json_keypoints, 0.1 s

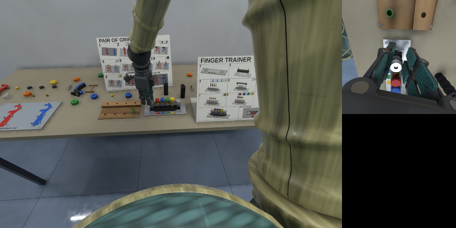R 661 -63 79, 1 0 -100, 88 -48 1, 24. Base. Head -17 46. Camera 128 -24 512, 66 -20 -72, -29 -96 0
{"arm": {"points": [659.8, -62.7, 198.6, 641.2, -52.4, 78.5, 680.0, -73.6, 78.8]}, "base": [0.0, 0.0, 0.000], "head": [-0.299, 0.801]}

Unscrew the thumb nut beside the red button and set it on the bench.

{"arm": {"points": [650.1, -61.3, 198.4, 630.5, -61.3, 78.3, 671.3, -61.1, 78.6]}}
